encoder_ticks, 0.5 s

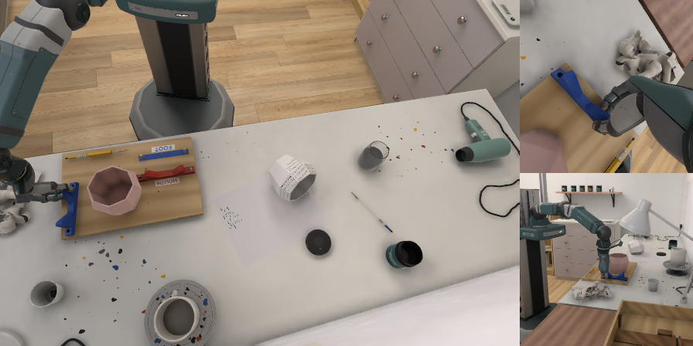R joints 16 78 34 71 54, 708 -147 48, -24 58 -78, 24 -74 -62, 24, tips 15 23 124, 21 67 126, 4 57 126. Torso joints 609. Base. Camera 959 308 891, -40 9 -91, -5 99 12
2229,2932,2436,2857,2667,24,15,23,124,21,67,126,4,57,126,609,0,0,2048

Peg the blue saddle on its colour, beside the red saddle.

2236,2779,2625,2796,2602,0,17,47,118,21,49,120,5,48,120,610,0,0,2048
